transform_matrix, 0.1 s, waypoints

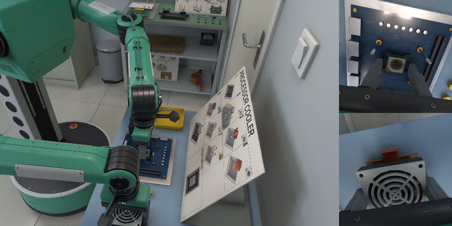R 711 -413 26, 0 -1 -100, -97 -26 0, 82. L 653 -198 40, 0 -1 -100, 26 -97 1, 47. Camera 909 -684 675, -26 71 -66, 93 37 4
right matrix: 0.259 -0.966 0.004 0.711 -0.966 -0.259 -0.009 -0.413 0.009 -0.002 -1.000 0.026; gripper: 0.082
left matrix: 0.966 0.258 -0.001 0.653 0.258 -0.966 -0.007 -0.198 -0.003 0.006 -1.000 0.040; gripper: 0.047

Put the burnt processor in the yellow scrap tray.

right matrix: 0.267 -0.964 0.012 0.711 -0.964 -0.267 -0.009 -0.412 0.012 -0.009 -1.000 0.028; gripper: 0.070
left matrix: 0.968 0.249 -0.001 0.653 0.249 -0.968 -0.001 -0.198 -0.001 0.001 -1.000 0.030
